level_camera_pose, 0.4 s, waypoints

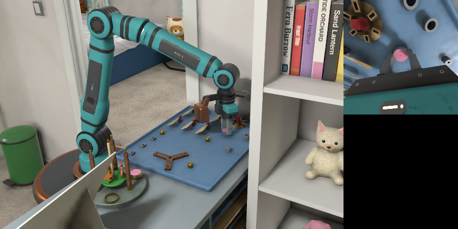R 182 688 1325, 0 100 0, 32 0 -95, 37. Camera 1494, -2 42 91, 100 6 0
R545672581500600500532500405037

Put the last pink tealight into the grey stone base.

R525643561500600500529500404031
